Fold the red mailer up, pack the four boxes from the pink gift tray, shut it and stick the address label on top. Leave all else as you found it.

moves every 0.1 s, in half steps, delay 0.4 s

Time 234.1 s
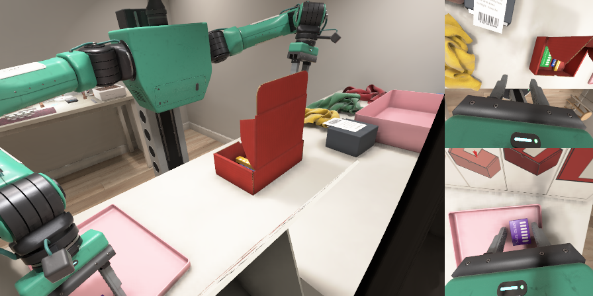C527 R446598302529594482446500416055e354523360 L561549452481597483428474436049e587498553

R500498502500500500460
R500498502500500500460
R500498502500500500460
R500498502500500500490
R500498502500500500490
R500498502498500500490
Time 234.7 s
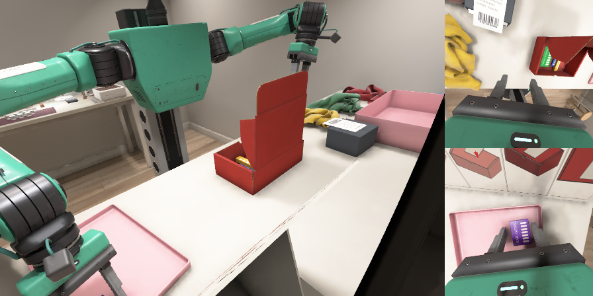C527 R446598302529594482446500416039e354523360 L561549452481597483428474436049e587498553

hold
R498498502500500500500
hold
hold
hold
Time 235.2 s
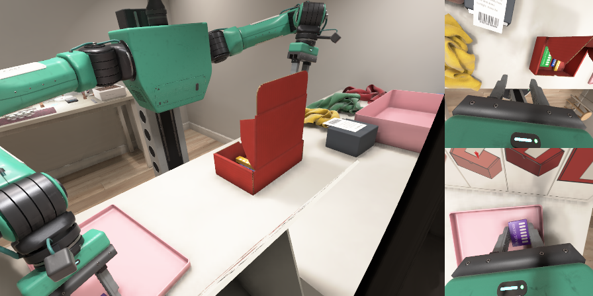C527 R446598302529594481446500416039e354523360 L561549452481597483428474436049e587498553

R486458507
R475418515e467472515
R475404525
R486414537
R512422557500504500500
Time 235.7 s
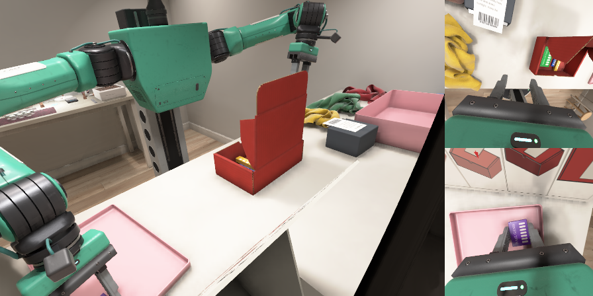C527 R446598302529594482446500416039e352523361 L561549452481597483428474436049e587498553

R535430576500506500500
R552442592500506500500
R558458599502506500500
R558476599502506500500e531492483
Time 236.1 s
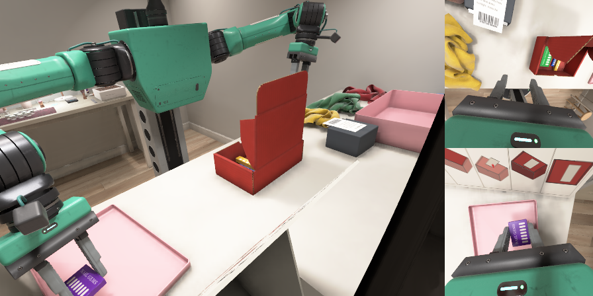C527 R442579308529594481446500416039e345518364 L561549452481597483428474436049e587498553

R552490596500508500500e535492482
R550498596500508500500e539494480
R550498598500510500500e543492478
R550498600500510500500
